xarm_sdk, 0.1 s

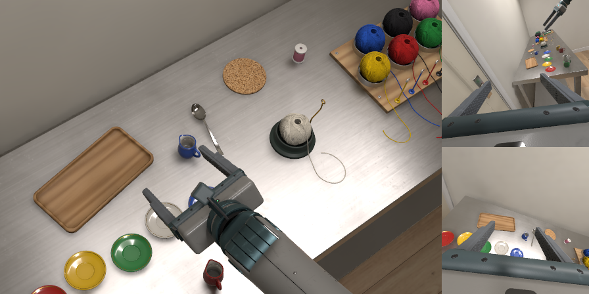R 466 -664 289, 83 -9 -56, 3 -98 21, 105. L 575 44 281, 34 -91 -24, -93 -29 -25, 128. Camera 16 -310 1354, 37 -36 -86, -60 -80 8
right.set_servo_cartesian([465.6, -664.2, 288.6, 159.0, -53.4, 19.0])
right.set_gripper_position(697)
left.set_servo_cartesian([574.7, 44.0, 280.5, -133.6, -70.0, -117.4])
left.set_gripper_position(850)

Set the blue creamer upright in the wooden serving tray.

right.set_servo_cartesian([468.3, -679.6, 281.3, 159.8, -52.8, 17.9])
left.set_servo_cartesian([574.6, 43.9, 280.5, -133.4, -70.1, -117.7])
